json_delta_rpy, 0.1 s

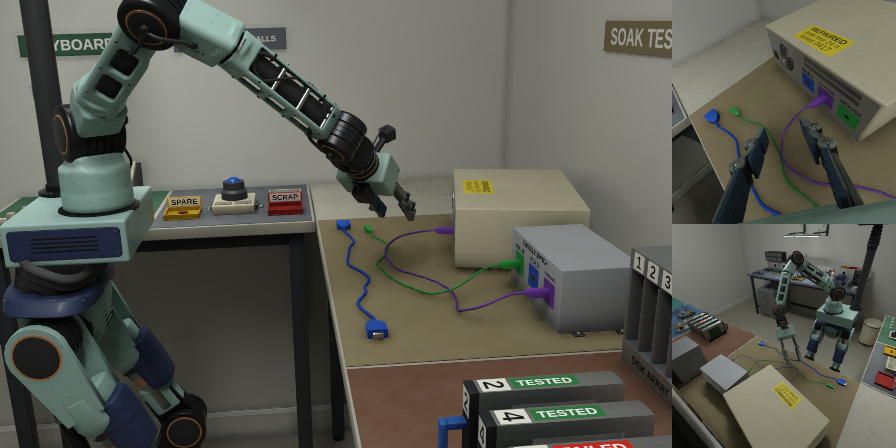R 603 13 109, 42 64 -65, 84 -55 0, 52. Camera 387 -1313 481, 7 96 -28, 100 -8 -3

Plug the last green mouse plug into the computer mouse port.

{"arm": {"position": {"x": -3.8, "y": 19.2, "z": -2.9}, "rotation": {"roll": -0.4, "pitch": 0.2, "yaw": 5.6}}}
